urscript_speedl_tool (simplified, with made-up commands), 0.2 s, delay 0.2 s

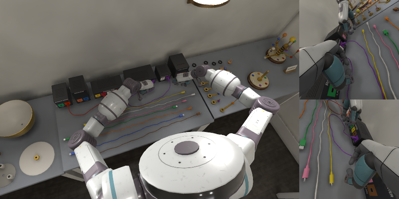R 322 1215 785, 1 100 10, -98 -1 18, 5, tips 24 40 133, 26 76 136, 9 54 93. L 67 1207 712, 5 99 15, -79 13 -60, 5, tips 24 -40 133, 26 -77 135, 8 -54 93. Base. Camera 1269, 6 88 47, 100 -7 0

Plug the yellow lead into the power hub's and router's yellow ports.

right: speedl(in_tool([0.008, -0.024, 0.008, 0.10, 0.03, 0.56]), a=5)
right: rq_move(245)
right: set_thumb([0.000, 0.000, 0.000])
right: set_index([0.000, 0.000, 0.000])
right: set_middle([0.000, 0.000, 0.000])
left: speedl(in_tool([-0.053, 0.231, -0.020, -0.16, -0.03, -0.46]), a=5)
left: rq_move(244)
left: set_thumb([0.000, 0.000, 0.000])
left: set_index([0.000, 0.000, 0.000])
left: set_middle([0.000, 0.000, 0.000])
set_base([0.000, 0.000, 0.00])
